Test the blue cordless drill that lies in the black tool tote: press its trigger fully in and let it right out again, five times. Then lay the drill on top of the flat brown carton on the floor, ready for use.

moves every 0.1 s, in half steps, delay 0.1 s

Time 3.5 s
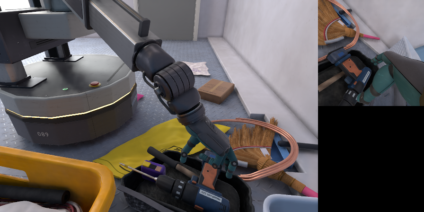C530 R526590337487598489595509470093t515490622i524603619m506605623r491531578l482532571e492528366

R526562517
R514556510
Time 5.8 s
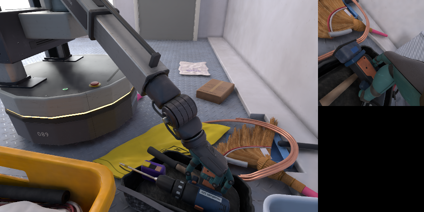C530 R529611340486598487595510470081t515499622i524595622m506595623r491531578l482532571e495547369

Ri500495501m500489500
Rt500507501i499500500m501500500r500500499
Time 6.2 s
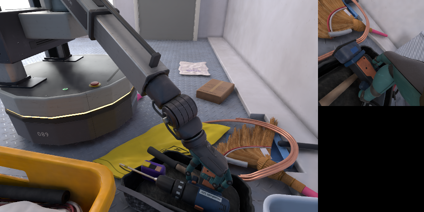C530 R529611340486598487595510470076t515498622i524591622m506586623r491531578l482532571e496547369

Ri500489501m500491499r500499496
Rt501523497i499485501m500485498r500499496l502500496
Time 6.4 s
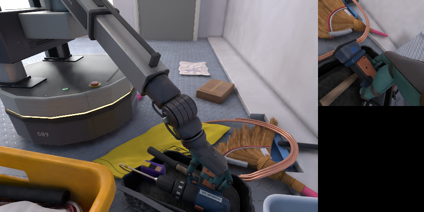C530 R529611340486598487595510470068t515506623i523591622m506587623r491531576l482532568e495547369

Ri499485501r500499496l502499496
Ri499487501m499486498r500499496l501499496
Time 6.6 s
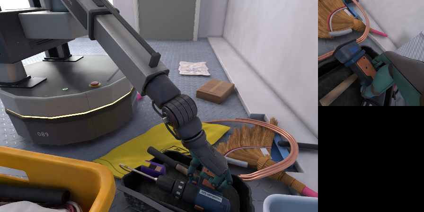C530 R529611340486598487595510470064t515508623i524589623m507586623r492530574l483531566e496547369

Rt502522497r500499496l501499496
Rt502523497i500489501r500499496l501500496
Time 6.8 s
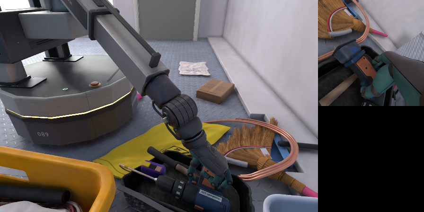C530 R529611340486598487595510470064t515507622i523588623m506585623r492529572l483530563e496547369

Rt502522497m500488498
Rt501511499i500495500m500495499r500500499l501500500
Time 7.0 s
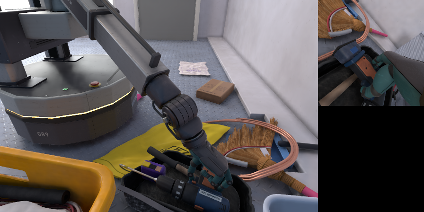C530 R529611340486598487595510470064t515507623i524588623m506584623r492529570l484530560e496547369

Rt499500500i500499500m500501500r500501502l500500502
Rt500499500i499500500
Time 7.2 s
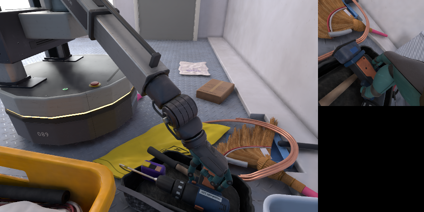C530 R529611340486598487595510470065t515507622i524589623m506584623r492529569l484530559e496547369

hold
Rt500501500i500499500m500499500l500500501
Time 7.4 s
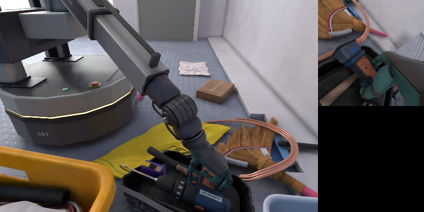C530 R529611340486598487595510470071t515504623i524591622m506587623r492529570l484530561e495547369

Rt500501500i500499500m499500500
Rt500498500i500502500m500505500r500500501l500500502
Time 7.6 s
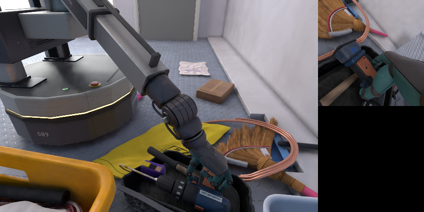C530 R529611341486598487595510470073t515502623i523592622m506587623r492530571l483530561e496546369

Rt500496500i500506499m500511500r500501503l499501504
Rt500495499i500507498m500511500l499501505
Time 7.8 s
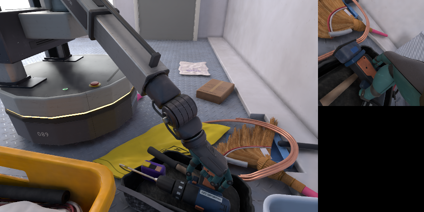C530 R529611341485598487595510470076t515500623i524593622m506589623r492530571l483530562e495546369

Rm500506500r500501503
Rt500500499i500501500m500501500r499501503
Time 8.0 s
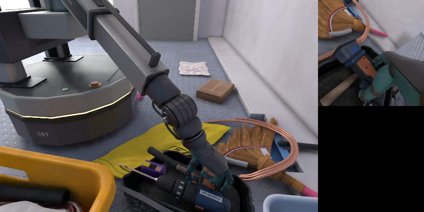C530 R529611340486598487595510470085t515497622i524597621m506597623r492530574l482531565e495546369

Ri500498501r499501503l500501502
Rl500501504
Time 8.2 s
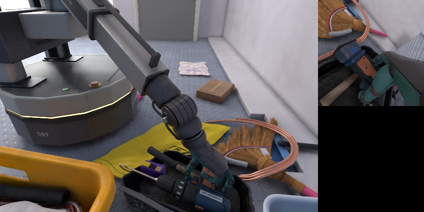C530 R529611340486598487595510470087t515497621i524598621m506598623r491531576l482531567e495547369

Rt500501501l500501504
Rr500500501
hold
Rt500499500
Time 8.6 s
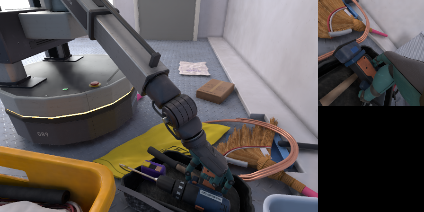C530 R529611340486598487595510470085t515497622i524597621m506598623r491532579l482532570e495547369

Rt500503500i500497501m500497500
Rt500507500i500493502m500493500
Rt500510500i500490502m500490500
Rt500499500i500499500m500489500
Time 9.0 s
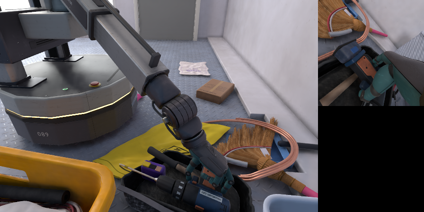C530 R529611340486598487595510470081t515499622i524594622m506595623r491532579l482532570e495547369

Ri500502500m500489500
Rt500506501i500497501m501500500
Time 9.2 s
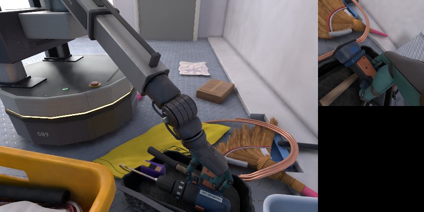C530 R529611340486598487595510470075t515500622i524593622m506588623r491532579l482532570e495547369

Rt501518500i500491501m500498499r500499496l501500498
Rt501526499i499487502m500493499l502499496
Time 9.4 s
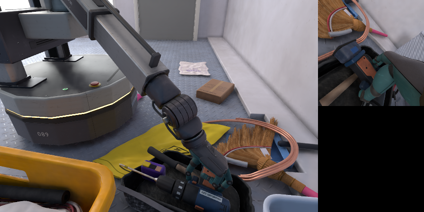C530 R529611340486598487595510470076t515499622i524593622m506587623r491532579l482532570e496547369

Rt501524498i499488501m500490498r500499496
Rt501522497i499485501m500486498r500499496l502499496
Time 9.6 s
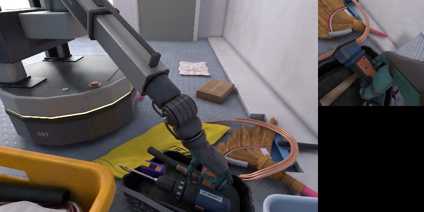C530 R529611340486598487595510470068t515506623i524590623m506587623r491531576l482532568e496547369

Rt502520497i499484501r500499496l501499496
Ri499487500r500499496l501499496
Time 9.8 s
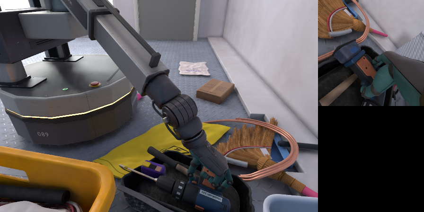C530 R529611340486598487595510470064t515508623i524588623m506585622r491531575l483531565e496547369

Rt502521497r500499496l501499496
Rt502521498i499489501m500489499
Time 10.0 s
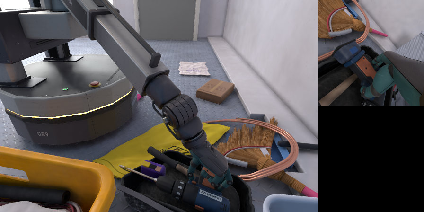C530 R529611340486598487595510470064t515507622i524587623m506584623r491530572l484530562e496547369

Rt501510500i500496501m500495500r500500499l500501500
Rt500499500i500500501m500499500r500501502l500500502
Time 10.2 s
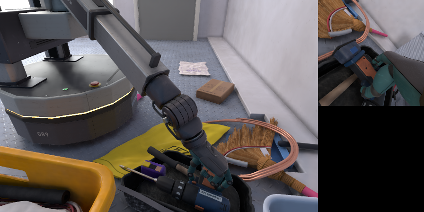C530 R529611340486598487595510470064t515507622i524587623m506585623r491529571l484530560e496547369

Ri500499500m500501500l500500502
Ri500499500r500500501l500500502
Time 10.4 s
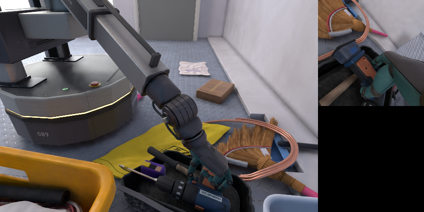C530 R529611340486598487595510470068t515505623i524590623m506585623r491530571l484530561e496547369

Rt500502499m500500499
Rt500501499i500499500m500501499
